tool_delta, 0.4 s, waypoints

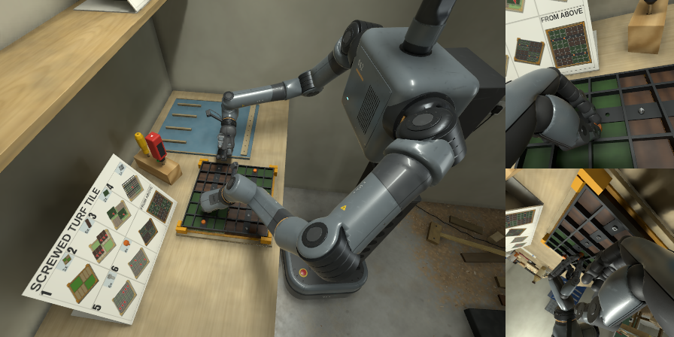R -126 719 677, -4 -37 -93, -3 93 -37, 26, tips 17 26 123, 25 68 124, 6 68 125, -13 40 67. L -143 808 505, 0 93 37, 98 -8 19, 0, tips 16 -40 124, 24 -54 125, 6 -44 67, -13 -41 59. Base. Camera 1726, 0 77 63, 100 0 0

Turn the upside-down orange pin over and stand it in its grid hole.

R499500500499499499501t500500500i500500500m500500499r500500500 L507502487500500500500t502496499i499505499m500500499r500499499 B500500500
